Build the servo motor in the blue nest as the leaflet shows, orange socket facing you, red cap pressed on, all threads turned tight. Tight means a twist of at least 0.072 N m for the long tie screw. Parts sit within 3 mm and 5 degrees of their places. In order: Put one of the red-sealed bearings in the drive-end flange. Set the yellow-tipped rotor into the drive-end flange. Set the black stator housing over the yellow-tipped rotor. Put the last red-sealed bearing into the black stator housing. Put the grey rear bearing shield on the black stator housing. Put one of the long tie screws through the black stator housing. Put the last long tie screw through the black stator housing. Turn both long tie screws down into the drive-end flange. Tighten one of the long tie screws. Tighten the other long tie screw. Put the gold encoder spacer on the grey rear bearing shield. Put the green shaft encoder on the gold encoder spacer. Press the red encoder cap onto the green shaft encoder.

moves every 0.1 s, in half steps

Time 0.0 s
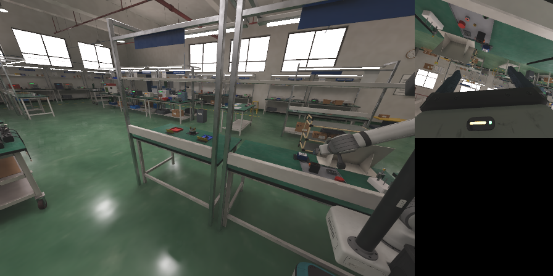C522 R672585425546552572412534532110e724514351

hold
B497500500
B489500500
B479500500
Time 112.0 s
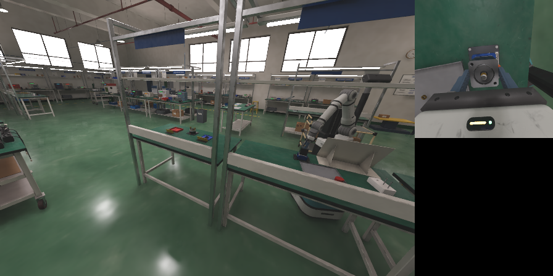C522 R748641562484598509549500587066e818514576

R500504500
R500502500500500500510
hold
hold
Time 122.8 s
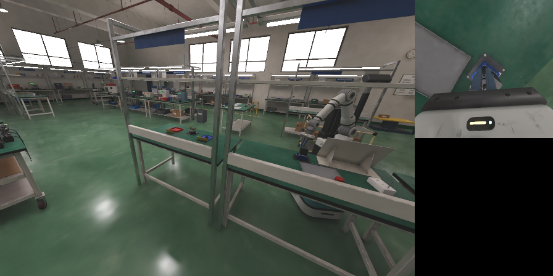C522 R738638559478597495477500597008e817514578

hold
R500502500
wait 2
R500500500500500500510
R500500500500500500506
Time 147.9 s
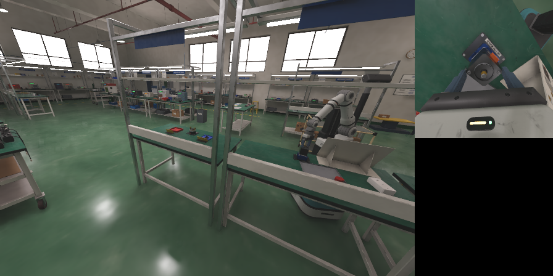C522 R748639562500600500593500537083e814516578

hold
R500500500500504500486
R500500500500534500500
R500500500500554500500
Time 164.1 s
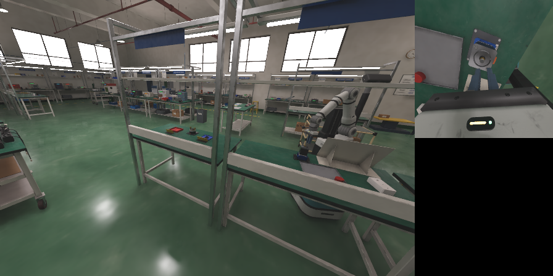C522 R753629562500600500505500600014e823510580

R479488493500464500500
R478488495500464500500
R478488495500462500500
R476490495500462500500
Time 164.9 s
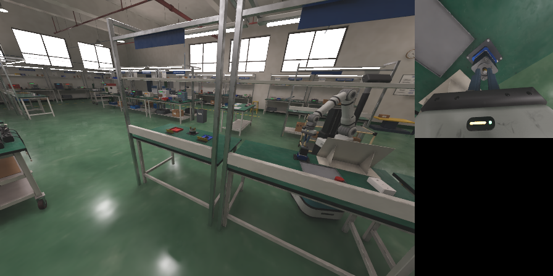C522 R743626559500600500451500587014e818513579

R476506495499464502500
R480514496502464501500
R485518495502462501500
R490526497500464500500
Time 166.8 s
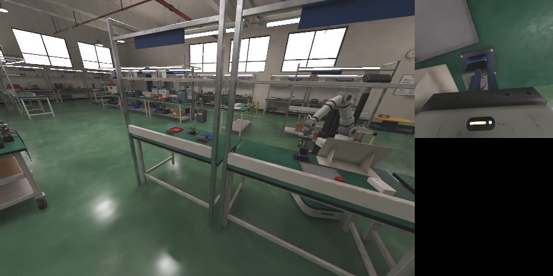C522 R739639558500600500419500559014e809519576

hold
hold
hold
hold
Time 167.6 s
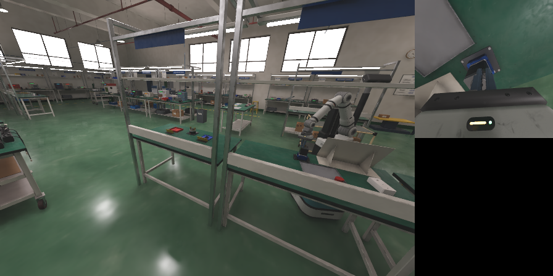C522 R739639559500600500445500583008e809520576

R498500508498620499500
R500500508498620499500
R500500506500612500500
R501500504500572500500
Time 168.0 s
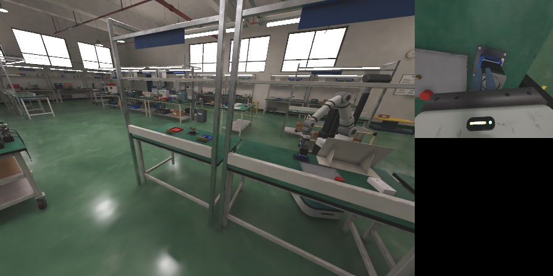C522 R739639560500600500528500596008e809520577

R499500502500518500510
R499500497500454500506
R499500496500406500500
R500500494502384501500
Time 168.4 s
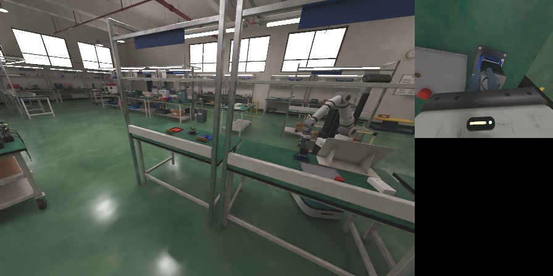C522 R739639560500600500505500600014e808520577

R502500494502380501500
R504500493500380500500
R504500495500388500500
R503498497500428500500
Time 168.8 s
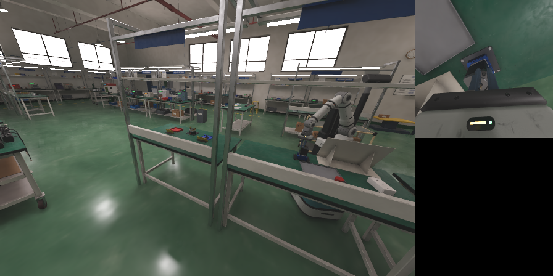C522 R739639559500600500434500575014e809520576

R501498498500480500487
R497500501500546500500
R496500505500594500500
R496500507500616500500
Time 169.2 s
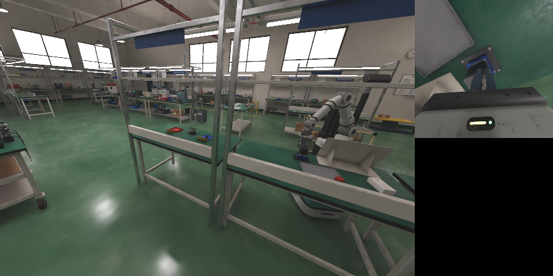C522 R739639559500600500444500583008e809520576

R498500508500620500500
R500500508500622500500
R500500506500614500500
R501500504500572500500
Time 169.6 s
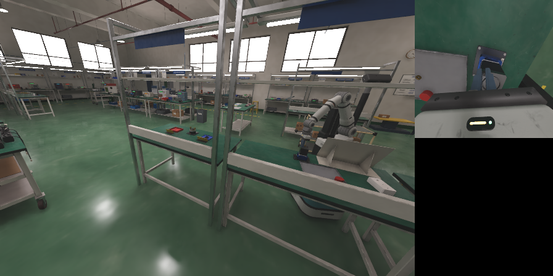C522 R739639560500600500519500598007e808520577

R499500502500518500510
R499500497500454500506
R499500496500406500500
R500500494500384500500
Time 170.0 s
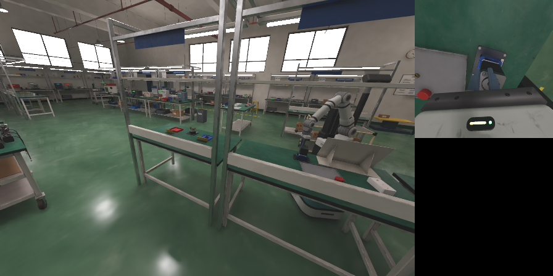C522 R739639560500600500516500599017e808520577

R502498492500380500500
R504500493500378500500
R504500495500386500500
R503500497500428500500
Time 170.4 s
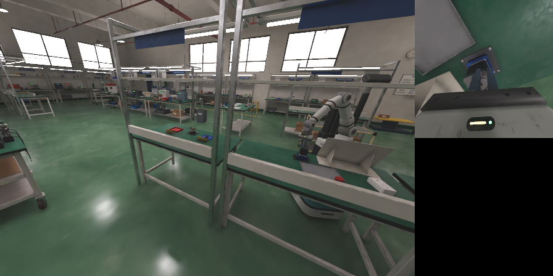C522 R739639559500600500426500568013e809520576

R500498500500482500487
R499500502500546500500
R496500505500594500500
R496500507500616500500
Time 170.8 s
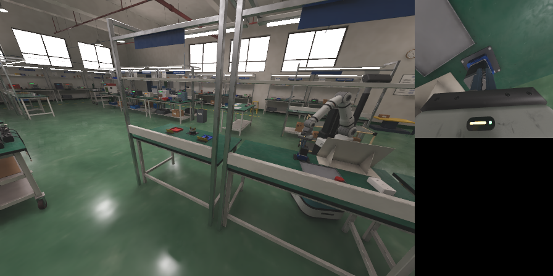C522 R739639559500600500436500577007e809520576

R498500508500622500500
R500500508500622500500
R500500506500612500500
R501500504500570500500
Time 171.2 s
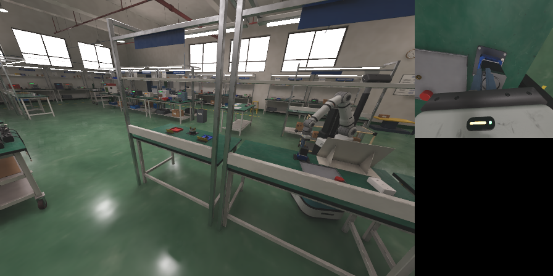C522 R739639560500600500528500596008e809520577

R499500502500518500510
R499500497500456500505
R499500496500406500500
R500500494500384500500
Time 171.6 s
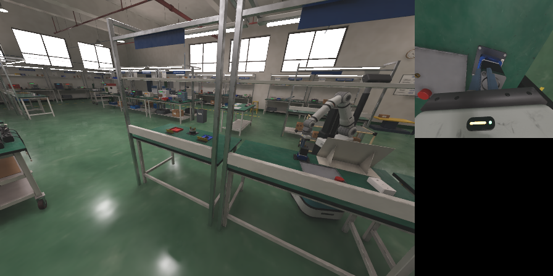C522 R739639560500600500516500599013e808520577

R502500492500380500500
R504500493500378500500
R504500495502386501500
R503500497500430500500
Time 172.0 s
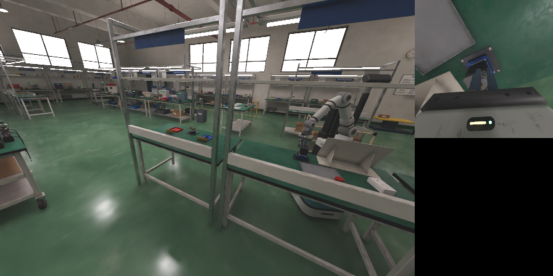C522 R739639559500600500426500568013e809520576

R500500500500482500487
R497498503500546500500
R496498505500594500500
R496500505500616500500
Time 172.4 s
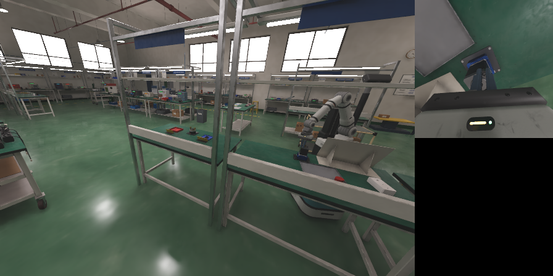C522 R739639559500600500444500583008e808520576

R498500508500620500500
R500500508500622500500
R500500506500614500500
R501500504500572500500
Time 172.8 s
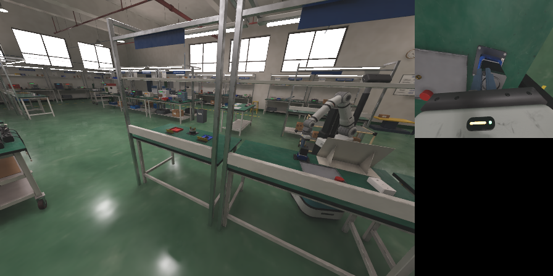C522 R739639560500600500528500596008e808520577

hold
hold
hold
hold
R500500500500498500510
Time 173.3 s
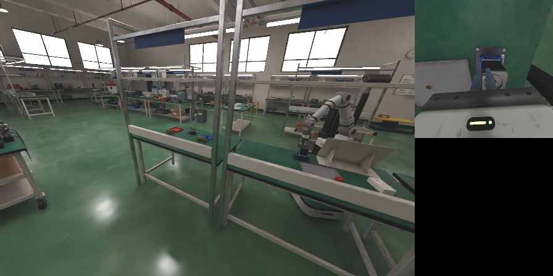C522 R739639560500600500539500592008e809520577

R500500500500490500505
R499500497500450500500
R499498496500408500500
R500498494500386500500
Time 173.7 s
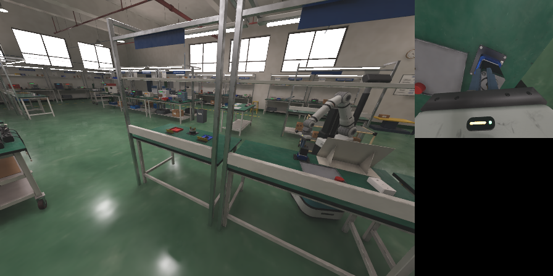C522 R739639560500600500493500600013e808520577

R502500492500382500500
R504500493501380503500
R504500495501388503500
R503500497500428500500
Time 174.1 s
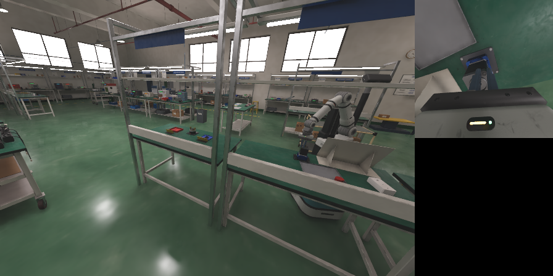C522 R739639558500600500422500563013e809519576

R500500500500482500487
R497500503500546500500
R496498505500594500500
R496500505500616500500
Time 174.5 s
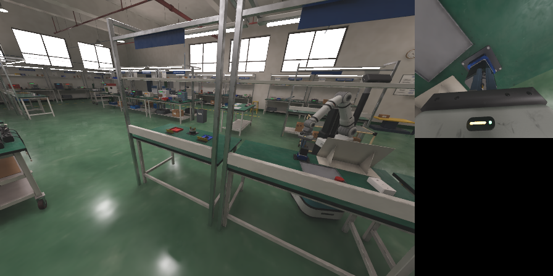C522 R739639559500600500454500589008e809520576

R496500505500620500500
R500500508498622499500
R502500507498614499500
R501500504500572500500
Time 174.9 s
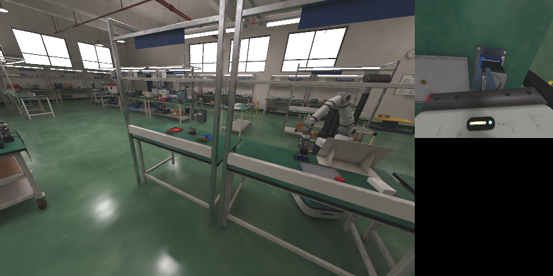C522 R739639560500600500535501594008e809520577

hold
hold
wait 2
R500498500500498500510
R500498500500490500505
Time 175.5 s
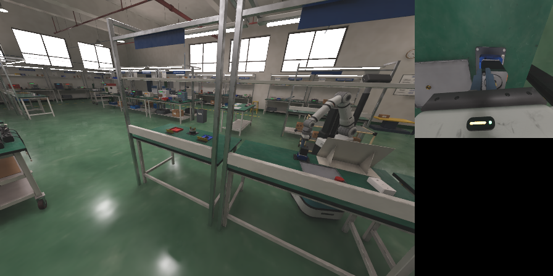C522 R739639560500600500538500592008e809520577

R499498497500454500500
R499500496500418500500
R500502494500400500500
R502500494500400500500
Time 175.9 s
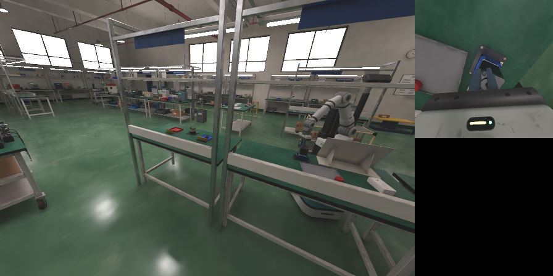C522 R739639560500600500498500600013e808520577

R501498496500436500500
R500500500500476500487
R500500500
hold
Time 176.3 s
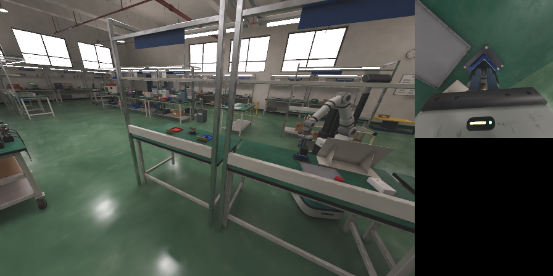C522 R739639559500600500460500592013e808520577

hold
R500500500500508500500
R499500504500546500500
R500500506500586500500
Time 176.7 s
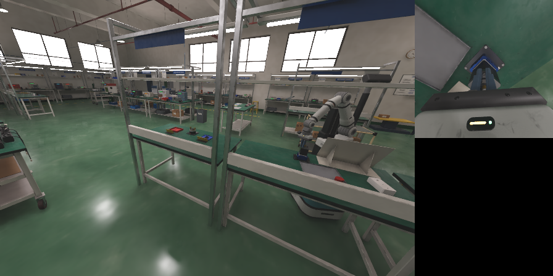C522 R739639559500600500466500594008e808520577

R500500506500604500500
R500500506500600500500
R501500504500564500500
R499500502500524500500
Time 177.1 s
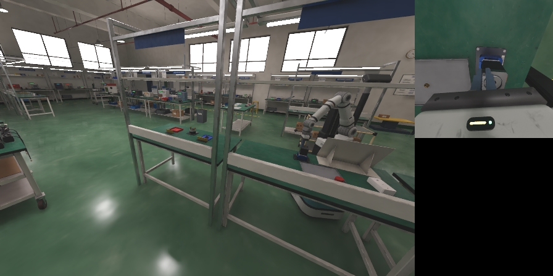C522 R739639560500600500535500594008e809520577

hold
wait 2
R500500500500500500510
R500500500500500500506
hold
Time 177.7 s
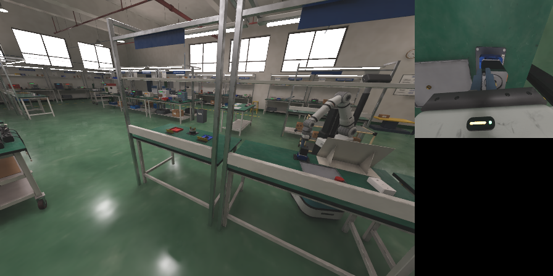C522 R739639560500600500539500592011e809520577

hold
R501488498
R500468492502496501500
R501464469501488504500
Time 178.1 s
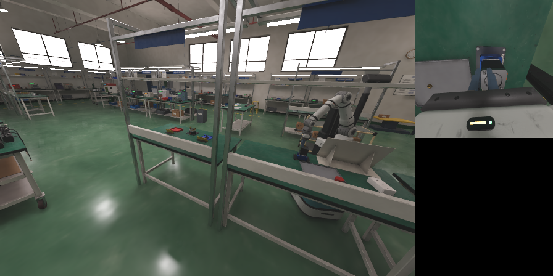C522 R739636560500600500538500593014e810518577

R505480437500476506500
R506496414500468508500
R504504407499466510500
R505506409499466510500
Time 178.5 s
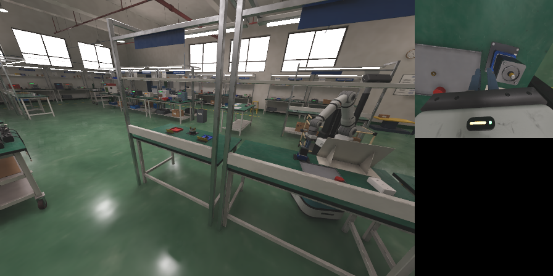C522 R740634546495600499521502598014e813518570

R505508411499466510500
R503512411499466510500
R505518411499464510500
R505520411499464510500
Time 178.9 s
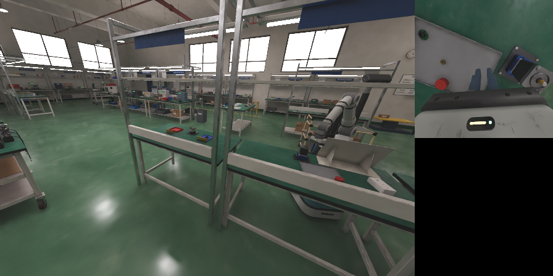C522 R740636526488599497495502600014e813520562

R505524411497466510500
R504528413497466510500
R505534416497466510500
R505538418497466510527
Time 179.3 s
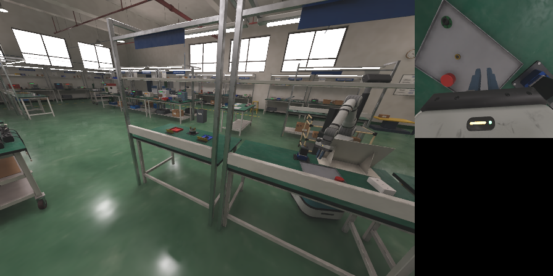C522 R742643505481598491466502594014e812525552

R505542418495466509500
R504544420495466511500
R506542422496468511500
R502540434497472510500
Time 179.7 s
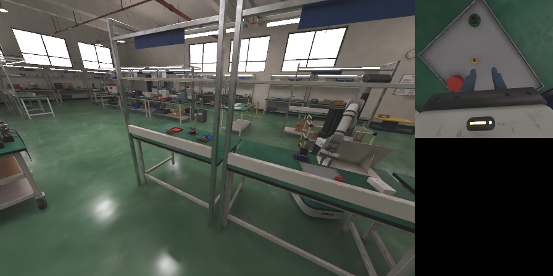C522 R743652488477596483444501583040e809533543

R499540449496478507500
R495534469496486505500
R497524484499492504500
R497512495499496502500
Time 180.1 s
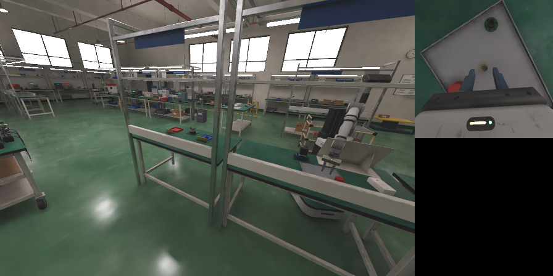C522 R742660480476595479434500575041e807539538

R498504499
hold
hold
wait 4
R498518499
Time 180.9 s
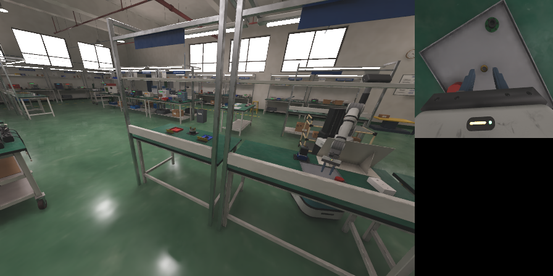C522 R742660480476595479434500575041e807539538

R497536497
R494546494
R490542493
R492530493
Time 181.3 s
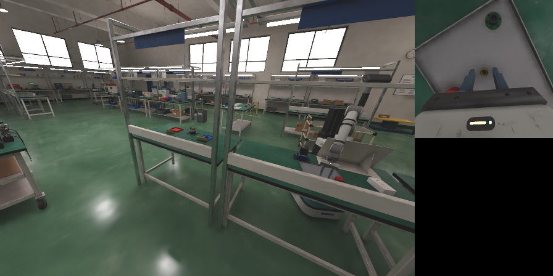C522 R741668479476595479434500575041e803545535

R495518496
hold
R500502500
hold
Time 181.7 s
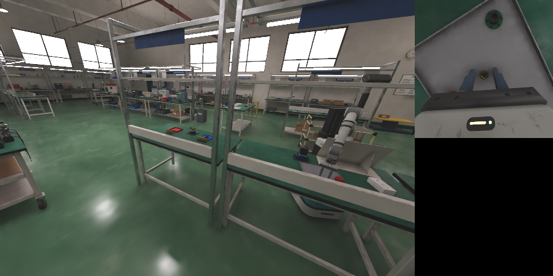C522 R740671478476595479434500575041e802547534

hold
R500498500500500500460
hold
hold
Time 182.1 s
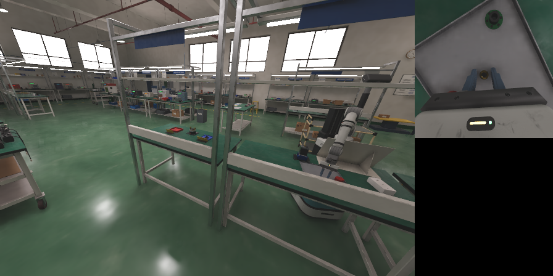C522 R740671478476595479434500575032e802547534

hold
hold
hold
R500496500
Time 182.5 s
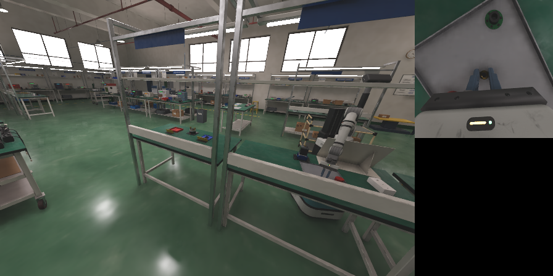C522 R740671478476595479434500575021e802547534

R499478502
R497456510
R491440537500506500500
R482438564501512498500
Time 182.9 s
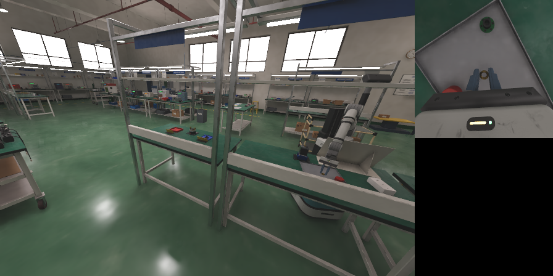C522 R739663482475595479435500576021e804542538

R477440581501514498500
R477442587500514500500
R481444588500516500500
R483446589500516500500
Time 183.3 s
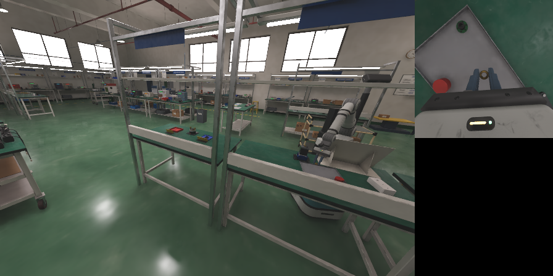C522 R734649502473595482445501583021e807531550

R486448592502516501500
R490448593503516499500
R495450595501516498500
R502454595500516500500
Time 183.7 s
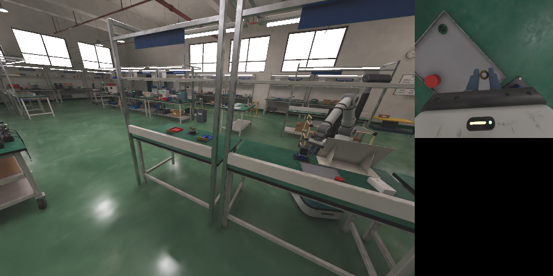C522 R732638522472595485455501589021e811522562

R512460596500516500500
R520464596502516501500
R531472596502516501500
R540478594500516500500
